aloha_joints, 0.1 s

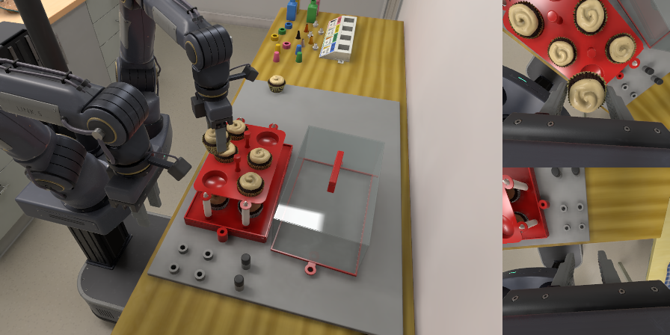R joints -8 1 -10 90 -20 88 -2, 381 -328 263, 0 0 -100, 0 -100 0, 36. L joints -56 41 -20 67 -3 87 76, 426 -81 243, -1 1 -100, 60 -80 -1, 59. Torso joints 510. Base. Camera 665 -670 800, -18 67 -72, 97 26 0
[-0.971, 0.714, -0.341, 1.166, -0.050, 1.523, 1.333, 0.53, -0.133, 0.022, -0.179, 1.575, -0.342, 1.531, -0.034, 0.32, 0.510, 0.000, 0.000, 0.000]

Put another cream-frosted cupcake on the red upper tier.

[-0.988, 0.761, -0.340, 1.233, -0.031, 1.411, 1.367, 0.53, -0.133, 0.022, -0.179, 1.574, -0.342, 1.532, -0.034, 0.33, 0.510, 0.000, 0.000, 0.000]
